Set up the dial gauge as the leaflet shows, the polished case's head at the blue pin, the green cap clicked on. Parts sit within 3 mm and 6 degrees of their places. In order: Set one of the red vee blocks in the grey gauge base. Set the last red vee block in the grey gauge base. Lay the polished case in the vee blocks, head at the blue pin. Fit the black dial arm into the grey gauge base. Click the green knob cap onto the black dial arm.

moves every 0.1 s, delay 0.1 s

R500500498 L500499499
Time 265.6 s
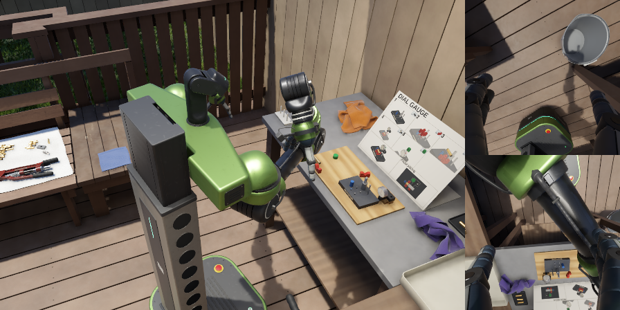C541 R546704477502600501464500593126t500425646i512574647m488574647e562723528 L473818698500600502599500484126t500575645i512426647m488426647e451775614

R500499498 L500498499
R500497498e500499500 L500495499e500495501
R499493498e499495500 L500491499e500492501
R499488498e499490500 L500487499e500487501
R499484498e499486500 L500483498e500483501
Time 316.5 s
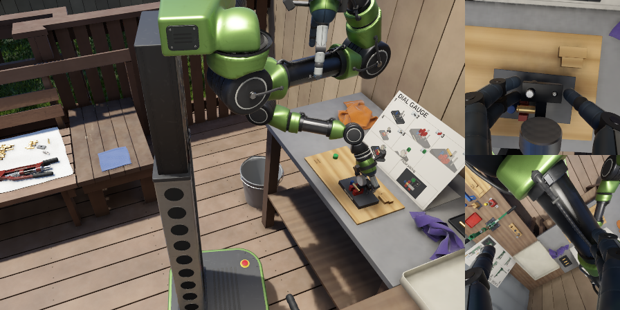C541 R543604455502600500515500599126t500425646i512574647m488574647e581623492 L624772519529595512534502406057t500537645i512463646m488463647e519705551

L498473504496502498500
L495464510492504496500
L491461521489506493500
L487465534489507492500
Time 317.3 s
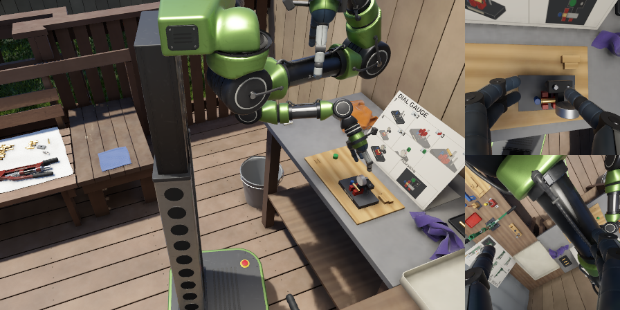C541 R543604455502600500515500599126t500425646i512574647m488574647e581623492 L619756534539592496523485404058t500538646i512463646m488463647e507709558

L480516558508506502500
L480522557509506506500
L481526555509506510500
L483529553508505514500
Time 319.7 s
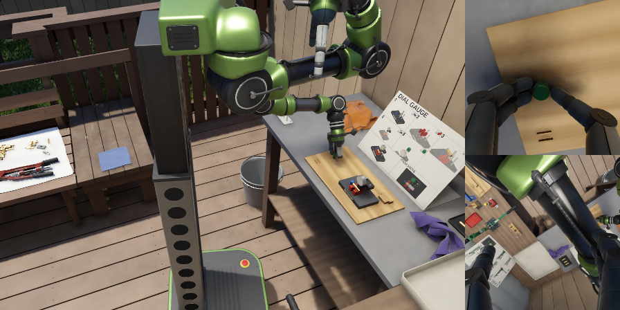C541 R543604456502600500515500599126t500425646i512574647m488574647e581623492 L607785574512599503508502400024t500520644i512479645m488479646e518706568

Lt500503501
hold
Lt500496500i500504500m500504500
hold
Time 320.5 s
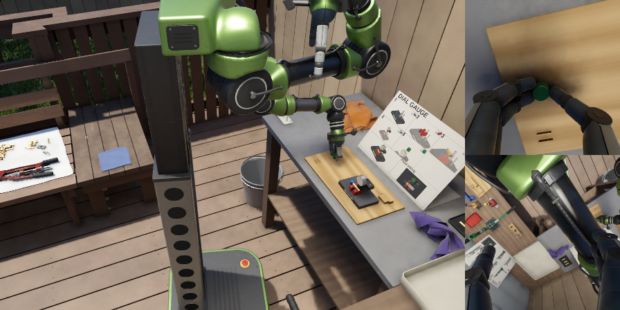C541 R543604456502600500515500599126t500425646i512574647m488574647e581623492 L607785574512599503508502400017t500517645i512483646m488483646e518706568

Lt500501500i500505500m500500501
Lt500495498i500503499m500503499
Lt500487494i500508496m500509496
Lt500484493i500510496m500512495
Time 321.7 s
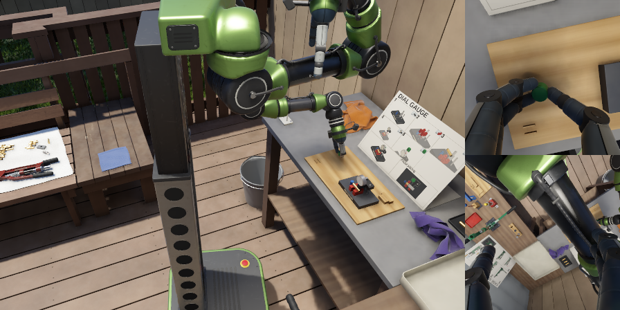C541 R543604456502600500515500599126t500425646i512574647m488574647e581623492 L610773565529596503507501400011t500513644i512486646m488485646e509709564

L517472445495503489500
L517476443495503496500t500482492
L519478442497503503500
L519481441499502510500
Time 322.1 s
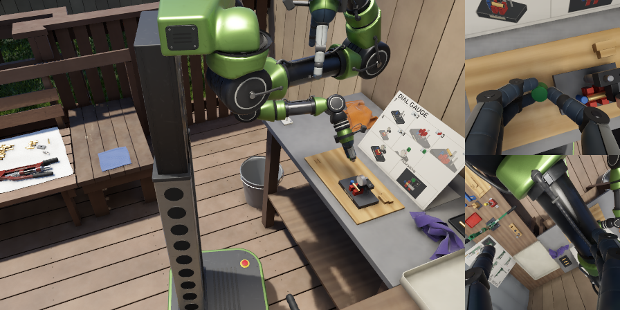C541 R543604456502600500515500599126t500425646i512574647m488574647e581623492 L616764547539592497504495400011t500513644i512486646m488485646e506710561

L519485443502501515500
L517491446504501519500
L514498456505501518500
L509504470505501515500
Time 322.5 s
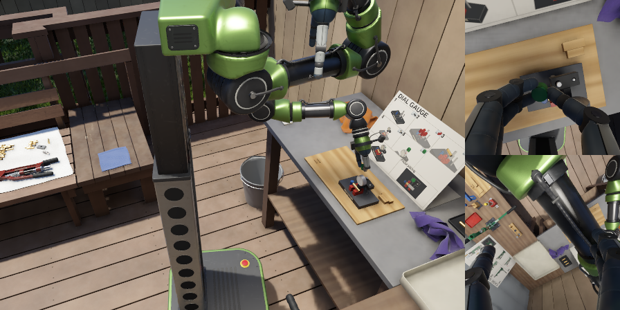C541 R543604456502600500515500599126t500425646i512574647m488574647e581623492 L622761528523597499503498400011t500513644i512486646m488485646e520706557

L505506484504500509500
L501504493502500505500
hold
hold
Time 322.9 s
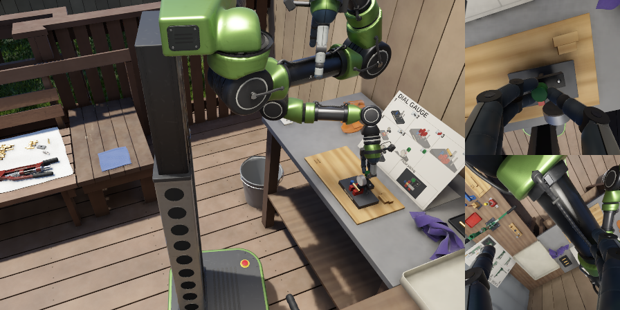C541 R543604455502600500515500599126t500425646i512574647m488574647e581623492 L624762522512599503503503400011t500513644i512486646m488485646e531701553

hold
hold
L500500500
L500501500501500501500
L500503499503500502500
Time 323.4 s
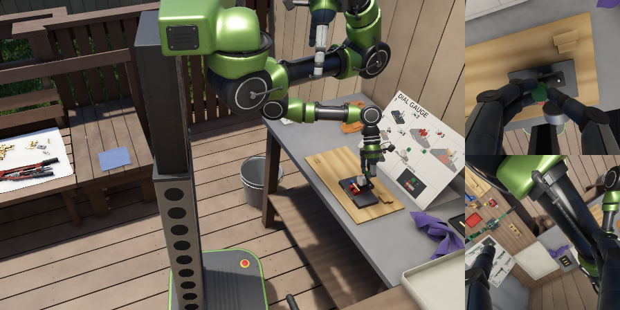C541 R543604455502600500515500599126t500425646i512574647m488574647e581623492 L624762522512599503503503400011t500513644i512486646m488485646e531700552

L500504499504500504500
L499505498505500504500
L500505499
L499506499
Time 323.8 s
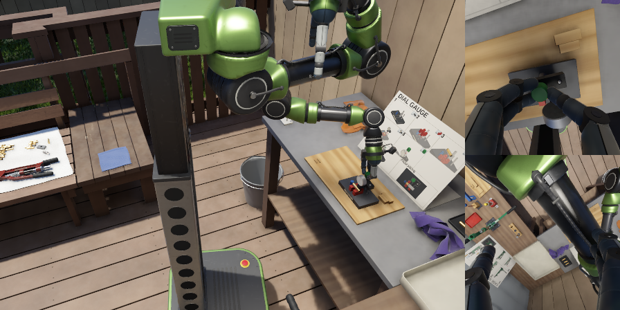C541 R543604455502600500515500599126t500425646i512574647m488574647e581623492 L624764522508599507502507400011t500513644i512486646m488485646e534699551

L499505500
L499505500
L499506500
L499506500
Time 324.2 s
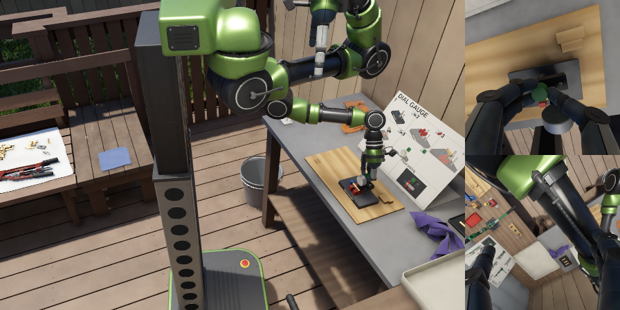C541 R543604455502600500515500599126t500425646i512574647m488574647e581623492 L624766522507599509502508400011t500513644i512486646m488485646e535698551

L499506500
L499506500
L499506500
L499508500
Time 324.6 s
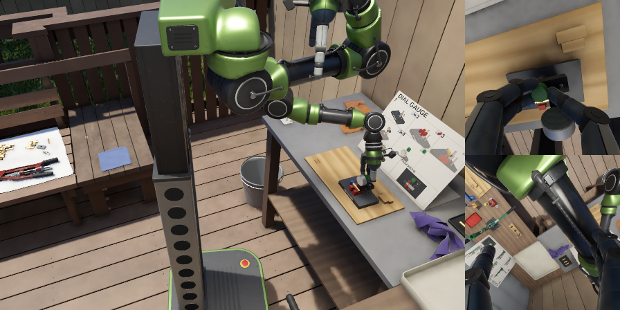C541 R543604455502600500515500599126t500425646i512574647m488574647e581623492 L624768522507599508502508400010t500513644i512486646m488485646e535698551

hold
Lt500484493m500518493
L499505500
L498502501
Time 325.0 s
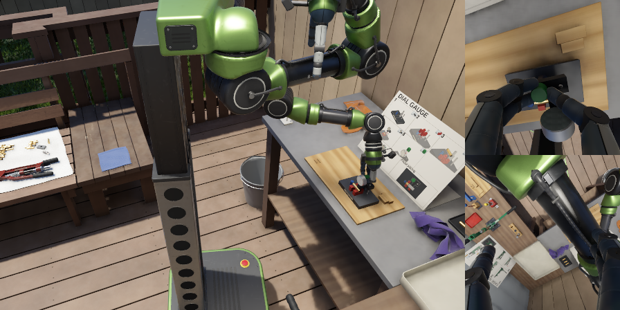C541 R542604455502600500515500599126t500425646i512574647m488574647e581623492 L624768522507599508502508400010t500512644i512486646m488484646e536698551

L498500501
L498498500
L498496500
hold
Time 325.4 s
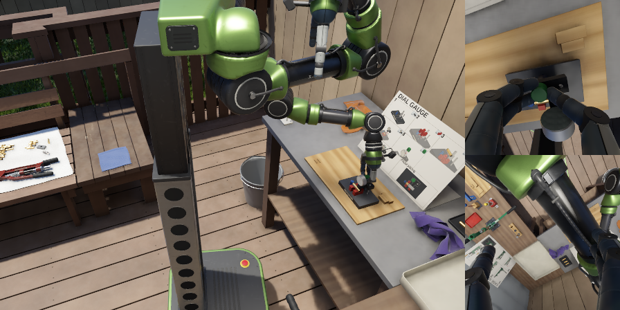C541 R543604455502600500515500599126t500425646i512574647m488574647e581623492 L624768522507599508502508400010t500513644i512486646m488484646e535698551

hold
L499498500
hold
hold
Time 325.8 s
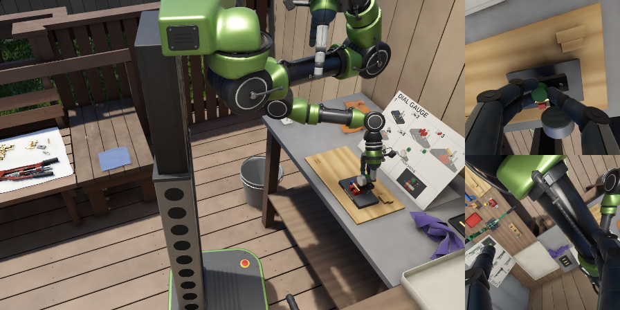C541 R543604455502600500515500599126t500425646i512574647m488574647e581623492 L624767522507599508502508400010t500513644i512486646m488485646e535698551

L499496500
L499492500
L499488500
L499488500
L499491500
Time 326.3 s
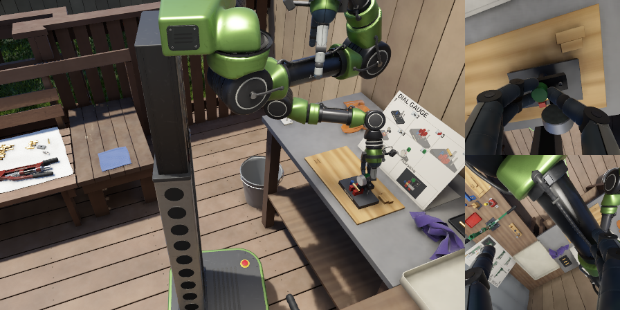C541 R543604455502600500515500599126t500425646i512574647m488574647e581623492 L624765522507599508502508400010t500513644i512486646m488485646e535698551

hold
hold
hold
L499499500500500501500
L499501500499500502500
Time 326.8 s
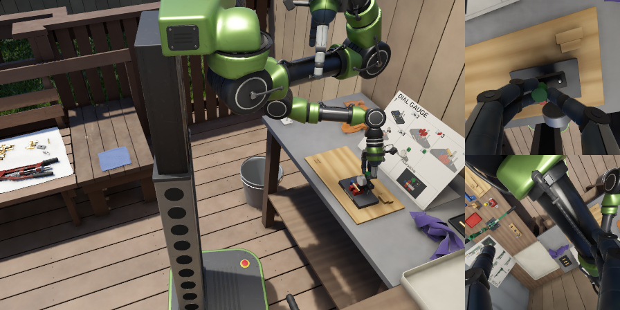C541 R543604455502600500515500599126t500425646i512574647m488574647e581623492 L624763522507599508502508400010t500513644i512486646m488485646e535698551

L499503500498500503500
L499505500
L499506500
L499506500
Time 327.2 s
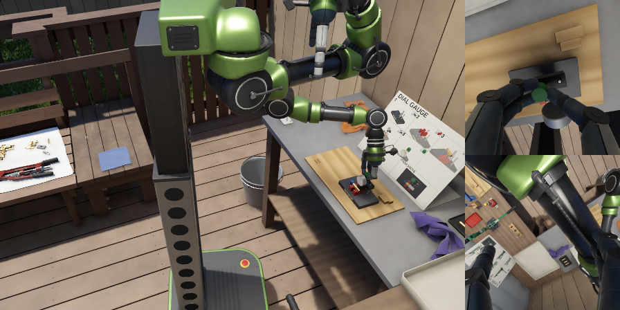C541 R543604455502600500515500599126t500425646i512574647m488574647e581623492 L624764522504600507502507400010t500513644i512486646m488485646e536698551

L499506500
L499505500
L499506500
L499506500
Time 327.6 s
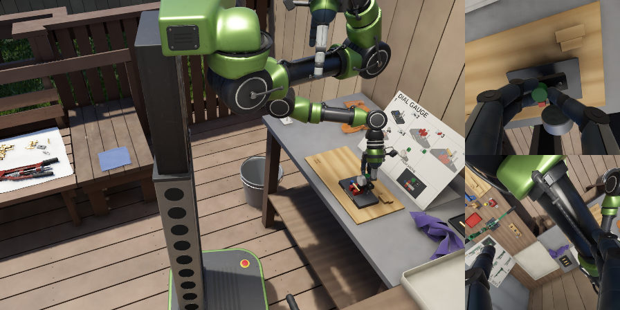C541 R543604455502600500515500599126t500425646i512574647m488574647e581623492 L624767522504600507502507400010t500513644i512486646m488485646e537697551

L499505500
L499505500
L499507500
L499508500
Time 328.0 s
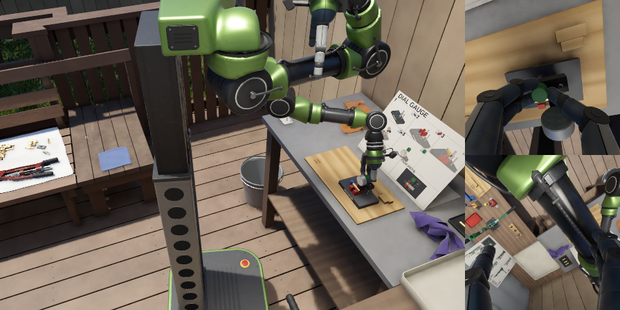C541 R543604455502600500515500599126t500425646i512574647m488574647e581623492 L624768522504600507502507400010t500513644i512487646m488485646e537697551

L499510500
Lt500485494i500515493m500519492
Lt500482491i500514494m500516494
L498507501
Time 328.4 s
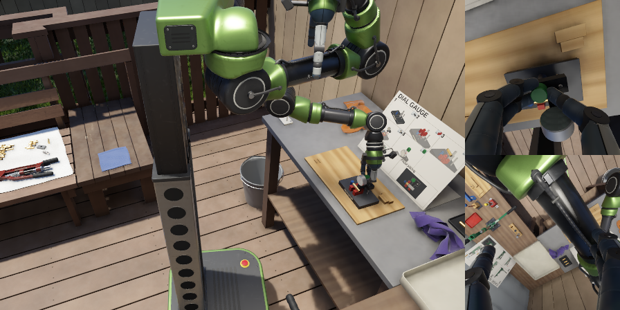C541 R542604455502600500515500599126t500425646i512574647m488574647e581623492 L624768522505600507502506400010t500512644i512487645m488484646e538696551

L498505501
L498502501
L498499501
L498497501
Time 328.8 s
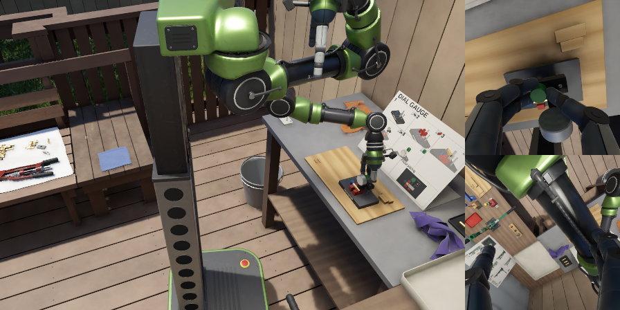C541 R543604455502600500515500599126t500425646i512574647m488574647e582623491 L624768522504600507502507400010t500511643i512486645m488483646e538697551

L499496501
hold
L499496500
hold
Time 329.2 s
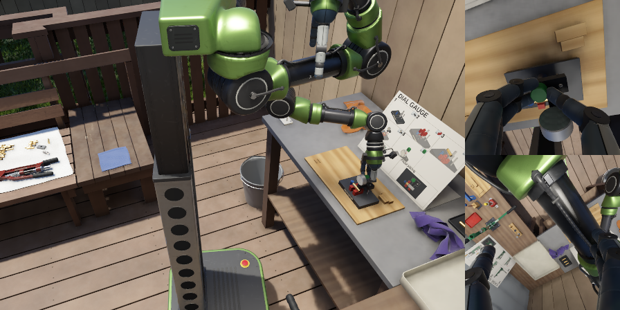C541 R543604455502600500515500599126t500425646i512574647m488574647e581623492 L624768522504600507502507400010t500512643i512486645m488484646e537697551

hold
Lt500485494i500511496m500513496
Lt500494498i500504499m500505499
L499491500t500501500i500499500m500499500
L499485500500500499500t500502500i500498500m500498500
L498476501497500494500t500502499i500498499m500497499
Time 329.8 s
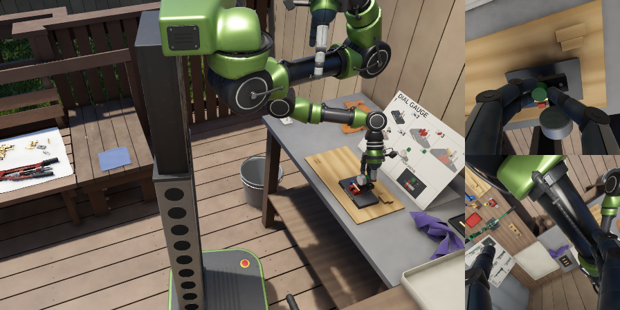C541 R543604455502600500515500599126t500425646i512574647m488574647e581623492 L624767522504600507502507400014t500515644i512484646m488482647e537697551

L494471502494500487500m500499499
L487464504491501480500t500503500i500498500m500500499
L479458505489501477500t500504501i500497500m500500501
L470463508490501479500t500504502i500498501
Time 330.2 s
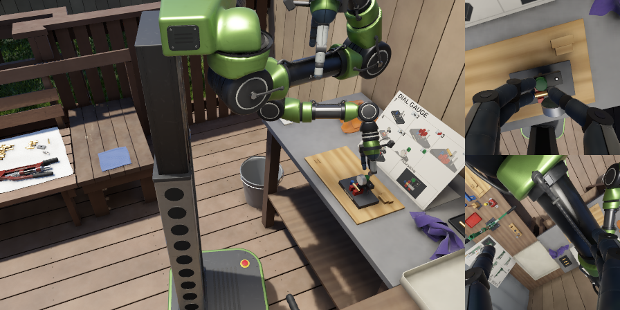C541 R543604455502600500515500599126t500425646i512574647m488574647e581623492 L623757523520598500502499400018t500517644i512483646m488481646e528702553

L464473509492501483500i500498501
L468487509494501488500t500502501
L475497506496501492500
L485502503
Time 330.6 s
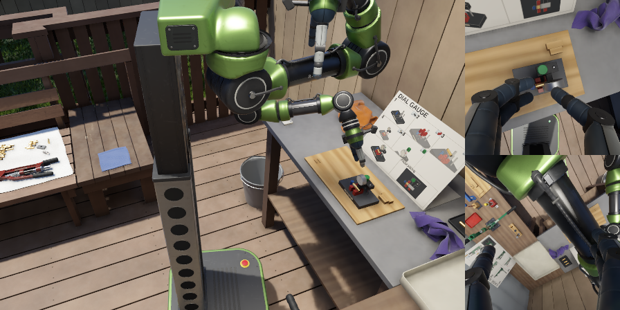C541 R542604456502600500515500599126t500425646i512574647m488574647e581623492 L613748525538592491500490401023t500520645i512480647m488481647e508709557

L493503501499500498500
hold
hold
hold
